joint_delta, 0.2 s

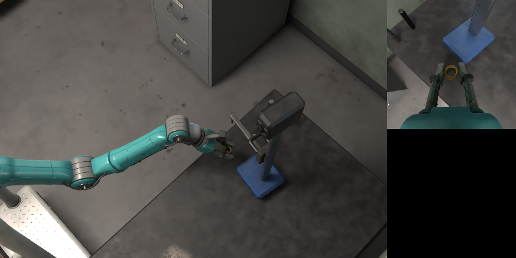R joints 30 44 79 -14 -79 16, 1016 -470 86, 48 -54 -69, -75 -66 0, 29. Camera 503 -908 1841, 25 31 -92, 72 -69 -3

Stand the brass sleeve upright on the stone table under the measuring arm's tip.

R465505462475524536492
